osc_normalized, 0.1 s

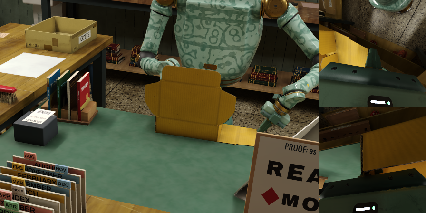R 465 -136 18, 50 2 -87, -3 100 0, 9. L 394 260 -1, 2 -50 -87, -3 87 -50, 0. Base. Camera 2109 259 839, -88 -22 -41, -26 96 5

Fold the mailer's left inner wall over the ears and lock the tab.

[0.000, 0.000, 0.000, 0.000, 0.000, 0.000, 0.99, 0.002, -0.017, 0.035, 0.000, 0.000, 0.000, 1.00, 0.000, 0.000, 0.000]
